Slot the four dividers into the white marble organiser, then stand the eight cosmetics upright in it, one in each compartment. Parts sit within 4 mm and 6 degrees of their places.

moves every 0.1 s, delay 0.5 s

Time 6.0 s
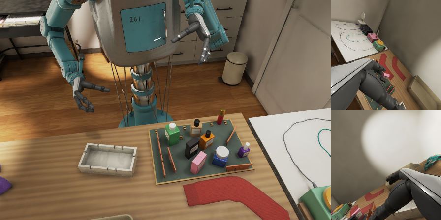C547 R439643394592522468470487405096t515488623i521606624m504606625e366622493 L521601411444541428419456538096t515512623i521394624m504394625e561628483

hold
B501503498
B504512493
B508525486
B512536479
B516546473
B519553469
B520557466
B521559465
B521558466
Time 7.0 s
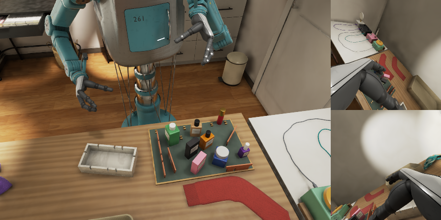C547 R444643396591522464467487407096t515488623i521606624m504606625e376622498 L527600410441541430420456541096t515512623i521394624m504394625e570628480

B519555467
B517549470
B515541475
B511531482
B507520488
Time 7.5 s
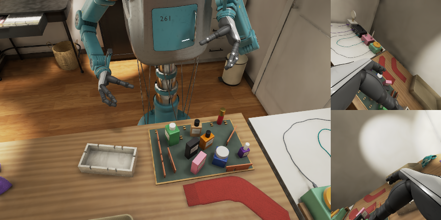C547 R464643402585522453455487412096t515488623i521606624m504606625e409622511 L548601404433541438426456551096t515512623i521394624m504394625e600628468

B503509495
hold
hold
hold
hold
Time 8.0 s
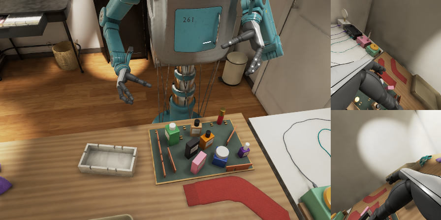C547 R478643403581522446447487416096t515488623i521606624m504606625e432622517 L562601399427541445431456558096t515512623i521394624m504394625e618628458

hold
hold
hold
hold
Re499502500 Le499501496
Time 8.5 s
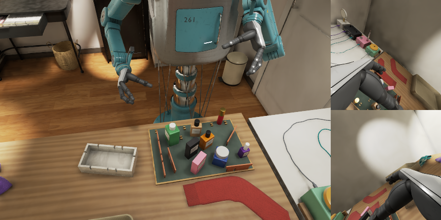C547 R478643404581522446447487416096t515488623i521606624m504606625e432622517 L561601399428541445431456557096t515512623i521394624m504394625e618628458

L500500499
Re499503501 Le498503494
hold
hold
hold
hold
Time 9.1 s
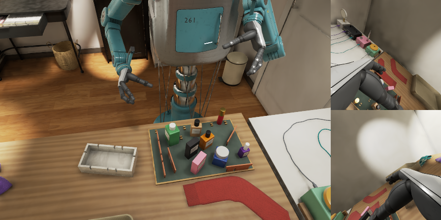C547 R478643403581522446447487416096t515488623i521606624m504606625e432622517 L561601399428541445431456557096t515512623i521394624m504394625e618628457

hold
R502500499498499502500t500505501i500495501m500494500 L506502493
R503500497495498504500t500511501i500489501m500489500 L512503486
R505499495492497506500t500511501i500487501m500488500 L518503480
R506499494490497508500t500512500i500489500m500488500 L522504476
R507499494488496509500t500512500i500489500m500488500 L527506472
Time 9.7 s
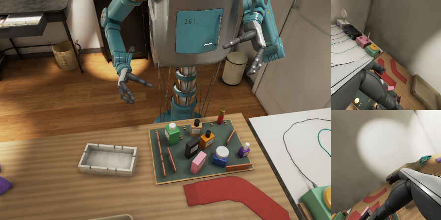C547 R478643404581522446447487416096t515488623i521606624m504606625e432623517 L561600399428541445431456557096t515512623i521394624m504394625e618628456

R508499494487495511500t500512500i500489500m500488500 L533508468
R509499493486495512500t500512500i500489500m500488500 L539509467e521493509
R509499493486494513500t500511500i500489500m500488500 L543509469
R509499494486494513500t500510500i500488500m500488500 L546509474
R508498494486494512500t500509500i500487500m500488500 L548511480
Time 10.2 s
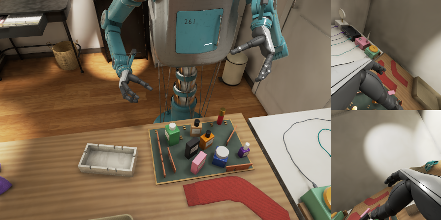C547 R480642401581524446453471416072t515503624i521590626m504591625e433626514 L570602389428541445431456558096t515512623i521394624m504394625e624628459

R508499495486494512500t500510500i500494500m500493500 L550512488
R508499495486493512500t500509500i500494500m500495500 L551512496
R508499495485493512500t500502499i500495499m500498499 L550512507
R508499495485493512500t501511497i500488497m500493498 L548512516
R507499496486493513500t500501500i500498500m500499500 L545512525
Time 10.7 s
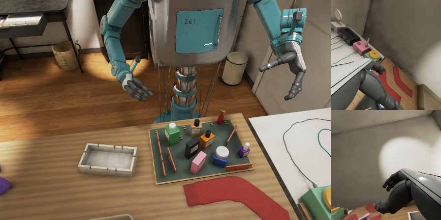C547 R485642398581528448471442424036t515520625i521571626m504571625e432629506 L592607374427541445431456558096t515512623i521394624m504394625e634625465

R507499497487492513500t501508499i500496499m500498500e495501484 L541511531
R506500497487492512500t499497501i500505501m500501501e496501483 L536510537
R506500496486492511500t499498501e494499481 L533509540
R506500497486491511500t499497501e493497480 L530509542
R505499497487491512500e493497480 L528509544
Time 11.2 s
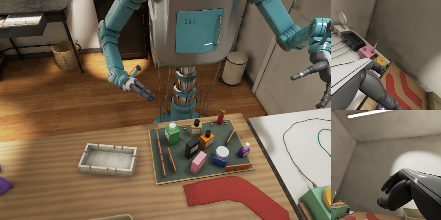C547 R489642396580533450496419441013t516532623i521558624m504562624e429631497 L618614376427541445431456558096t515512623i521394624m504394625e645623481

R505499497487491512500e492496480 L524508544
R505500497487490512500 L521506541
R504500498487490512500 L516505533
R504500498488489511500 L512505526
R504500498489488511500 L509504521
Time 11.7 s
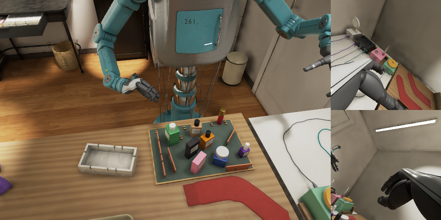C547 R492642394580538453522409465017t515531624i521562625m504563625e426630487 L637619397428541444431456558096t515512623i521394624m504394625e650621506

R503499498489488512500 L507503517
R502499498490488512500 L504501510
R502499498490488511500
R502500498490487511500
R502500498490487512500
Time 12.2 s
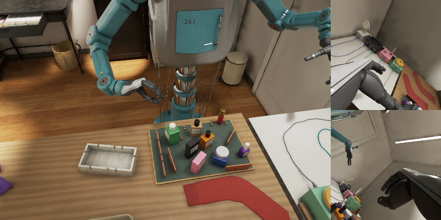C547 R495642393579544459546411493017t515531624i521563625m504563625e422627475 L646622415428541444431456557096t515512623i521394624m504394625e645623521

R503499498489487511500
R503499498488488510500
R504500498487488509500
R504501498487488508500
R504501498487488507500
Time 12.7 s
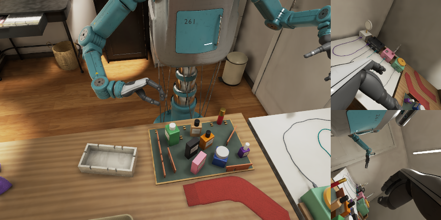C547 R496642392577554467562424522017t515531624i521563625m504563625e419621463 L647622419428541444431456558096t515512623i521394624m504394625e644623523

R505500498486487507500
R505501498486487507500
R504501497486488506500
R504501497486488506500
R504501497486487506500
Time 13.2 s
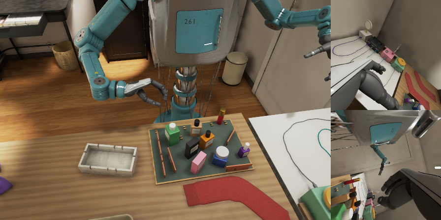C547 R498642391575560471565444552017t515531624i521563625m504563625e421618453 L647622419428541444431456557096t515512623i521394624m504394625e644623523

R504502497486487506500
R503502497486487506500
R503501497486487506500
R503501497486487506500
R503502497487487507500
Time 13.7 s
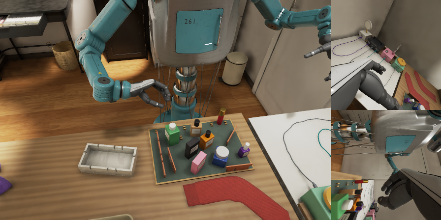C547 R500643390574561472555468577017t515531624i521563625m504563625e425617445 L647622419428541444431456557096t515512623i521394624m504394625e644623523

R503502497487487507500
R503502496487487506500
R502502495487486506500
R502502495487486507500
R502502495488486507500
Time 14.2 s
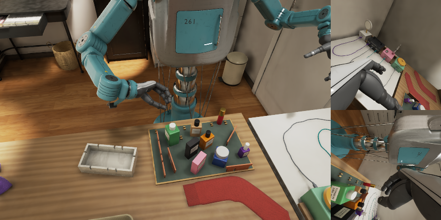C547 R502644389574562474536496593017t515531624i521563625m504563625e428615438 L647622419428541444431456557096t515512623i521394624m504394625e644623523

R502503495488486507500
R501503494488486507500
R501502494488486507500
R501502494489486508500
R501503493489486508500
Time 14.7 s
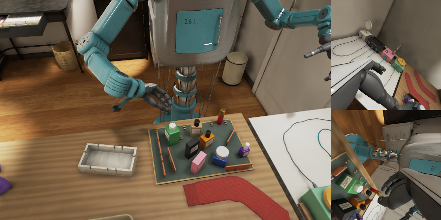C547 R503645386572565478510522597017t515531624i521563625m504563625e433612431 L647622419428541444431456557096t515512623i521394624m504394625e644623523

R501503493489485508500
R501503493489485508500e507490489
R500503492490485509500e506488489
R500503492490486509500
R500503492490486509500e507489490
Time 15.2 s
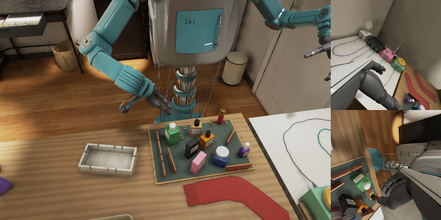C547 R503647383569570482480542589017t515531624i521563625m504563625e437609426 L647622419428541444431456557096t515512623i521394624m504394625e644623523

R500502492490485510500e506486489
R500502491491485510500e508488489
R500503491492486510500
R500503491492486511500e510490491
R500503491492485511500e510486490
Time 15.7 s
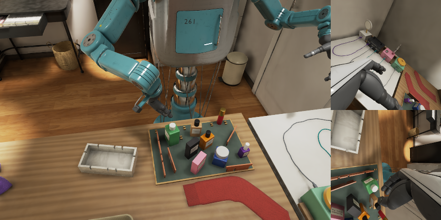C547 R503649379561578486451552570017t515531624i521563625m504563625e441604420 L647622419428541444431456557096t515512623i521394624m504394625e644623523

R500503490492486511500e510488491
R499504490492486512500
R500504490493486512500
R500503490493486513500 L500500500
R500503491493486513500
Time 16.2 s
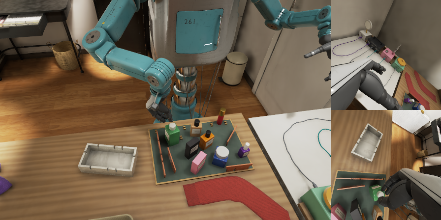C547 R503651375549586488425549544017t515531624i521563625m504563625e445598415 L647622419428541444431456558096t515512623i521394624m504394625e644623523

R499504491494487513500e513490493
R499504490494487513500e513488493
R499504489494487513500
R500504490495488513500
R500504492495491512500
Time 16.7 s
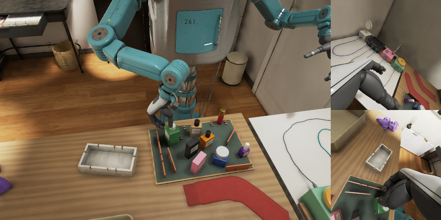C547 R502653369532594487407534516017t515531624i521563625m504563625e452595411 L647622419428541444431456557096t515512623i521394624m504394625e644623523

R500503494496493510500
R500502495497494507500
R500502496498495505500
R499501498499498503500
hold
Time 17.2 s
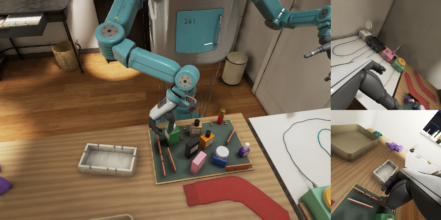C547 R501655364513598482401511491017t515531624i521563625m504563625e459591409 L647622419428541444431456557096t515512623i521394624m504394625e644623523

R500500500
hold
R500501500
R499508501
R498516502
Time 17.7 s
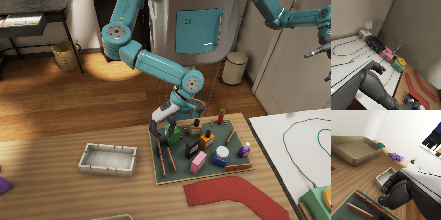C547 R500656362504598479402500483017t515531624i521563625m504563625e462591408 L647622419428541444431456557096t515512623i521394624m504394625e644623523

R496526503
R495533504
R495535505
R495533504
R496526503
R497517502
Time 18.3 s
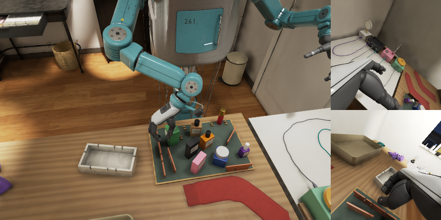C547 R499664363504598479401500483017t515531624i521563625m504563625e462594409 L647622419428541444431456557096t515512623i521394624m504394625e644623523

R499509501
hold
hold
hold
R499505500
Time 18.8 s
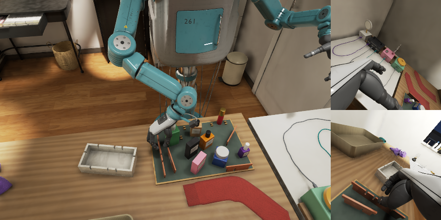C547 R497678364504598479401500483017t515531624i521563625m504563625e464601411 L647622419428541444431456557096t515512623i521394624m504394625e644623523

R499511501
R500515501
R500515500
R500513500
R500510500
hold
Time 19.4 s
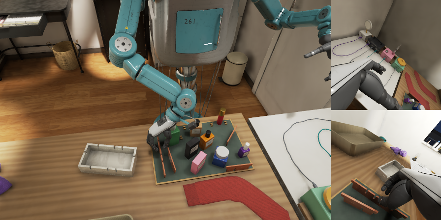C547 R497681364504598479401500483017t515531624i521563625m504563625e464603412 L647622419428541444431456558096t515512623i521394624m504394625e644623523

R500501500500499500500
hold
hold
Rt500503500i500498500m500497500
Rt500506500i500496500m500495500
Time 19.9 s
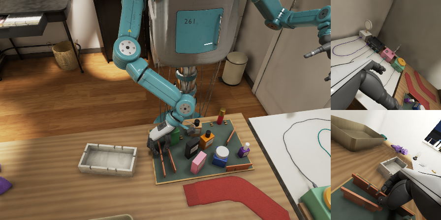C547 R497687365504598479401500483017t515531624i521563625m504563625e467606413 L647622419428541444431456557096t515512623i521394624m504394625e644623523

Ri500496500m500495500
Rt500505500i500495500m500495500
Rt500505500i500495500m500495500
Rt500504500i500495500m500495500
Rt500501500i500495500m500499500
Rt500503499i500498500m500499499
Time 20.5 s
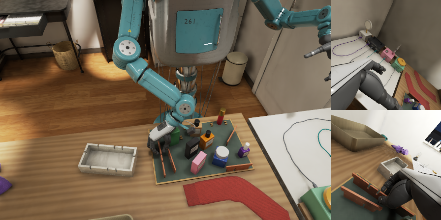C547 R497687365504598479402500482010t515535624i521560625m504559625e466606413 L647622419428541444431456558096t515512623i521394624m504394625e644623523

Rt501515494i499493496m500495497
Rt503527488i499486492m501491495
Rt504534483i498480489m501488494
Rt504532484
Rt504531484
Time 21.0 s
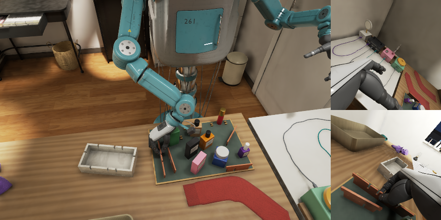C547 R497686365504598479402500482002t515538625i521554626m504555626e466606413 L647622419428541444431456558096t515512623i521394624m504394625e644623523

hold
hold
Rt505531484
hold
hold
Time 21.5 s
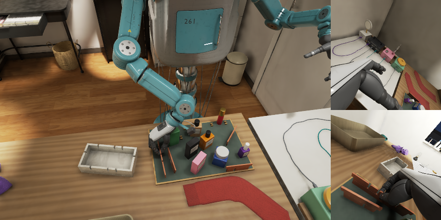C547 R497686365504598479402500482000t516541624i523554625m505554625e466606413 L647622419428541444431456557096t515512623i521394624m504394625e644623523

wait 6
R500493500
R500485500
R498476499500499500500
R494470500500497501500
R488468499500491501500
R480472499500486501500
R475480498500484501500
R475489498500483501500
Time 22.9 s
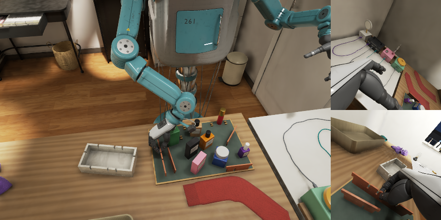C547 R496681365504598479402500482000t516541624i523554625m505554625e464603412 L647622419428541444431456558096t515512623i521394624m504394625e644623523

R475496498500482501500
R474499498499482501500
R474500498499483501500
R474500498500483501500
R475499498500482500500
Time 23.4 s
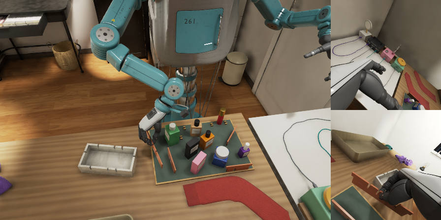C547 R486668364507598480409498459000t516541624i523554625m505554625e447593413 L647622419428541444431456558096t515512623i521394624m504394625e644623523

R475500498499482500500
R474500498499482501500
R475500498499482501500
R475500498499483500500
R474500498499483500500
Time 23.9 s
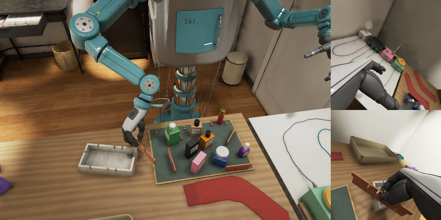C547 R473668363512598483427497431000t516541624i523554625m505554625e430587421 L647622419428541444431456558096t515512623i521394624m504394625e644623523

R474500498499483501500
R475500498499483501500
R476501497499483500500
R478504498499484500500
R482506499499487500500
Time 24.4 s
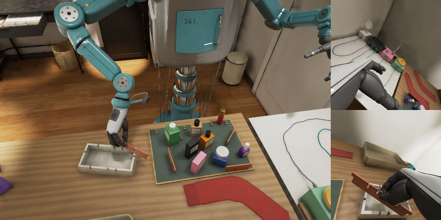C547 R460668362516598486454495412000t516541624i523554625m505554625e417583432 L647622419428541444431456558096t515512623i521394624m504394625e644623523

R485507499499490500500e496506507
R491507499500494500500e498507505
R495507500500497500500
R498505499
hold
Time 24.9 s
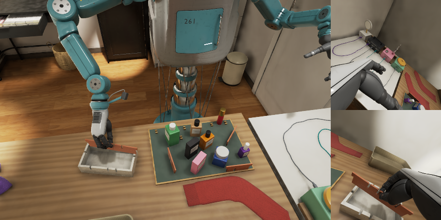C547 R448670361519598489481493402000t516541624i523554625m505554625e411581439 L647622419428541444431456558096t515512623i521394624m504394625e644623523

R500501500
R500500500
hold
hold
hold
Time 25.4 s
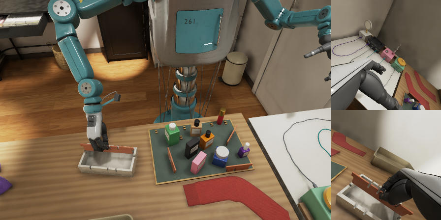C547 R445673361520598490488492401000t516541624i523554625m505554625e411584440 L647622419428541444431456558096t515512623i521394624m504394625e644623523

R500501500
R500502500501499499500
R500504500501499498500
R500504500501500498500
R500505501
R500505500e500506502
R500506500
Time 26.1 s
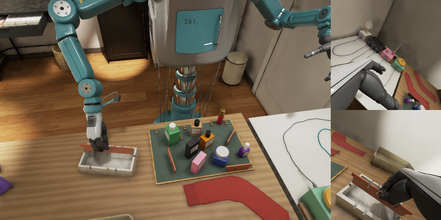C547 R445673361520598491488493401000t516541624i523554625m505554625e411584440 L647622419428541444431456557096t515512623i521394624m504394625e644623523

R499506500
R500505500
R500505500
R500505500
R500505500e501508501
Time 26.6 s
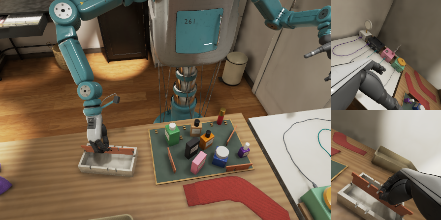C547 R445676361522597492488494401000t516541624i523554625m505554625e412586440 L647622419428541444431456557096t515512623i521394624m504394625e644623523

R500505500
R499503500
R498501500
R498501500
R499502500e499504504
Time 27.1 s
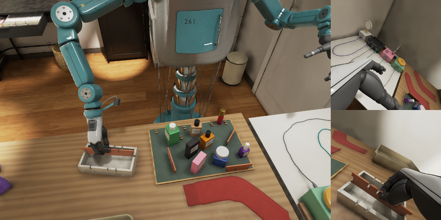C547 R445679361522597492488494401000t516541624i523554625m505554625e412588440 L647622419428541444431456558096t515512623i521394624m504394625e644623523

R500504500
R500505501
R500504500500500501500
R500503500500500502500
R501503500500500502500
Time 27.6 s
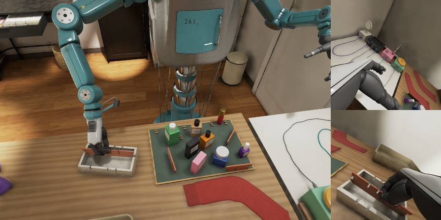C547 R444680361522597491488494401000t516541624i523554625m505554625e412590440 L647622419428541444431456557096t515512623i521394624m504394625e644623523

R501504500500500502500
R501504500500500502500
R501503500500500502500
R501503500
R501504500
